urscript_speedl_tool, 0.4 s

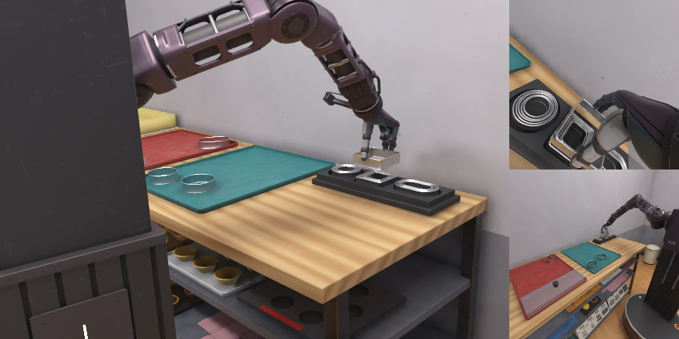R 265 330 1180, 0 100 1, 76 0 65, 76, tips 13 -7 104, 20 82 105, 5 82 105, -8 35 47, -18 35 43. Base. Camera 428, -2 29 96, 100 5 0

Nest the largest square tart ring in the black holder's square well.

speedl(in_tool([-0.004, -0.001, 0.006, 0.01, 0.00, 0.00]), a=5)
rq_move(62)
set_thumb([0.000, 0.000, 0.000])
set_index([0.000, 0.000, 0.000])
set_middle([0.000, 0.000, 0.000])
set_ring([0.000, 0.000, 0.000])
set_little([0.000, 0.000, 0.000])
set_base([0.000, 0.000, 0.000])
